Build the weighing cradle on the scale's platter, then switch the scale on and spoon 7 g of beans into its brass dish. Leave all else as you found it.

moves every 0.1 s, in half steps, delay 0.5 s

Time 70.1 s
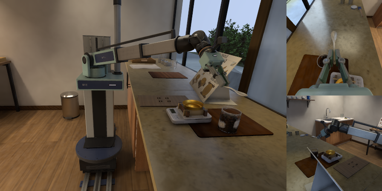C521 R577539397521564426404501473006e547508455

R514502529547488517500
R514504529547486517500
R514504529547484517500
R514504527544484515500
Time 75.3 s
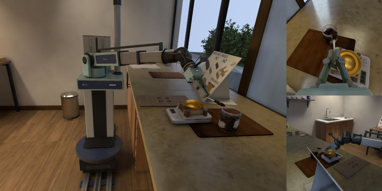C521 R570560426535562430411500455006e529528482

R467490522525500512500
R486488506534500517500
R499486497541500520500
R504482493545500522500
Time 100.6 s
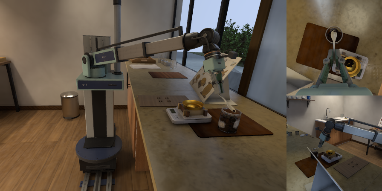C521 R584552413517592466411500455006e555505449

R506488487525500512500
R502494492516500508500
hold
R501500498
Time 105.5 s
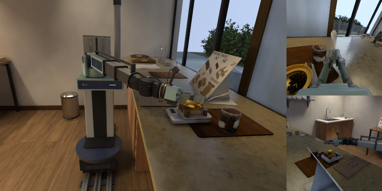C521 R558558395591506460462477410006e493554439

R479538494518466536500
R479540494520468537500
R479548492520472537500
R481556493521474535500
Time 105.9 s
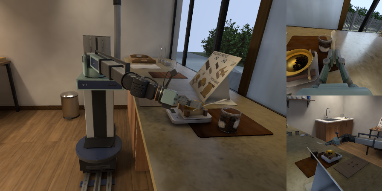C521 R554563393596523482487478403006e488550426

R487564496517480529500
R490568497513486522500
R494562499509492513500
R497550501
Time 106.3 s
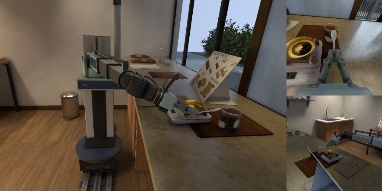C521 R551570392590543503509488401006e489546413

R498536499
R500522500
R500512500
R500504500
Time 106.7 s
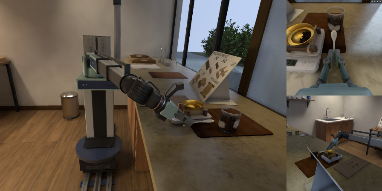C521 R549580392583554515519499402006e491550406

hold
hold
R500500500500500500514
hold
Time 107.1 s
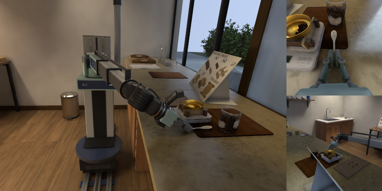C521 R549585392582554516519500402006e491554405

hold
hold
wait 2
R500496500
R500488500
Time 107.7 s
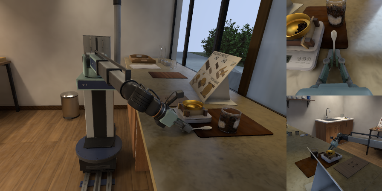C521 R549585392582554516519500402017e491554405

R496472498500500500511
R487448496
R472426493500500500537
R453410490
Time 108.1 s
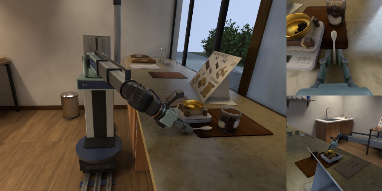C521 R549585392582554516519500402020e491554405

R445410490500500500522
R449426490
R463448493
R478472496
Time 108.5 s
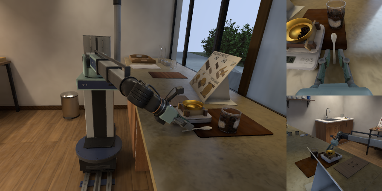C521 R547578391582555516519500402045e490548405

hold
hold
hold
hold
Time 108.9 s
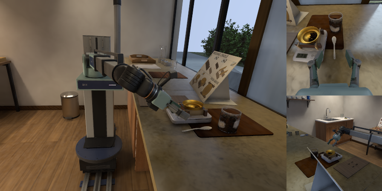C521 R539566390582555516519500402067e483537404

hold
hold
hold
hold
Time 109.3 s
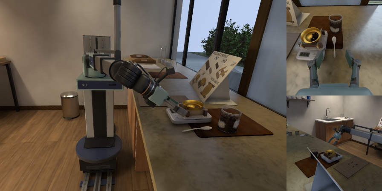C521 R537564389582555516519500402067e481535403

hold
hold
hold
hold
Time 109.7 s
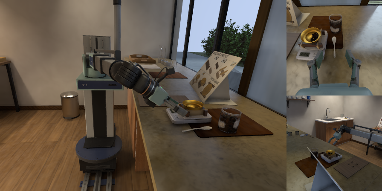C521 R537564389582555516519500402067e481535403

hold
hold
hold
hold
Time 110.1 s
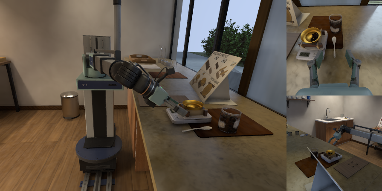C521 R537564389582555516519500402067e481535403

done
